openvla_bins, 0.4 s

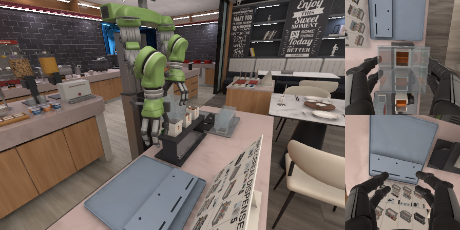R -55 80 554, 3 92 39, 31 -38 87, 58, tips 19 -37 146, 18 37 147, -18 37 146, -18 -37 147. L 3 -69 760, -8 97 24, -85 -19 49, 91, tips 18 54 147, 18 -52 147, -18 -52 147, -18 54 147. Base. Camera 559, -3 -92 -39

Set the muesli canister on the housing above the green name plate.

128 128 128 128 128 128 117 128 128 128 128 128 128 128 128 128 128 128 128 128 128 128 128 128 128 202 128 144 127 128 102 129 128 101 129 128 157 129 128 128 128
